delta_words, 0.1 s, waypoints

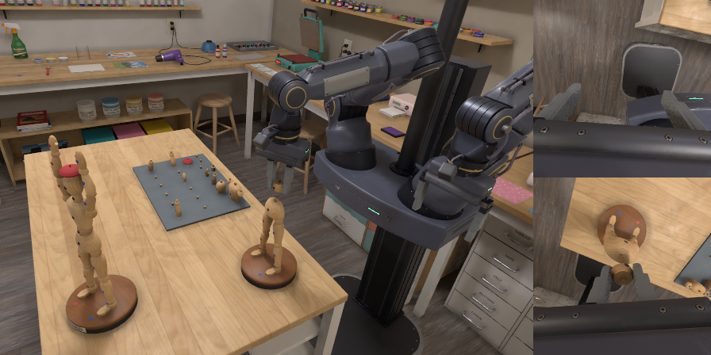R 61 450 709, 1 100 0, -87 0 48, 29. L 401 441 603, 0 100 0, -60 0 80, 110. Base. Camera 707, 4 52 85, 100 -7 0

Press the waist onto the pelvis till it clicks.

R right 0 tipaway 0 close 28 L right 0 tipaway 0 B500500500
